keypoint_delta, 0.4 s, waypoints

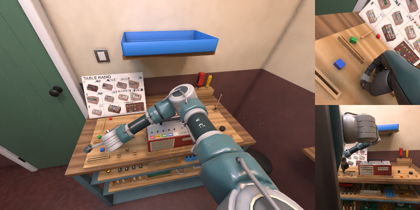R -240 597 369, -3 100 6, -42 -7 91, 3, tips 15 34 124, 16 61 125, 6 44 73, -10 41 64, -21 39 58. Base. Head -31 40. Camera 631, 0 64 77, 100 0 0

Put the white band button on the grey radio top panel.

R514467501499500504503501496t501511496i501490497m500500496r500500496l501500496 B500500500
